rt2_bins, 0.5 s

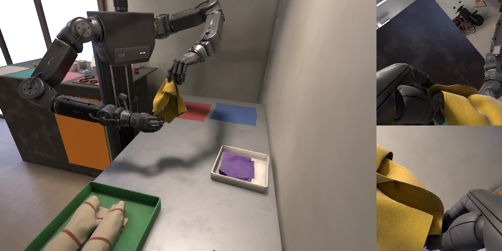R 504 -119 1015, 24 94 -25, 97 -20 16, 0, tips 12 33 106, 17 43 106, 5 42 106, -11 39 103, -23 40 92. L 523 -63 1161, -1 -39 -92, 3 92 -39, 0, tips 18 -56 95, 18 -65 106, 4 -35 103, -11 -38 102, -23 -40 91. Base. Camera 1092 -549 1383, -63 61 -48, 69 73 3

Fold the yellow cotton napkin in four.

0 135 108 144 70 113 117 255 128 128 128 128 128 128 128 128 128 128 128 128 128 128 128 139 141 113 124 128 174 255 128 128 128 128 128 128 128 128 128 128 128 128 128 128 128 128 128 128
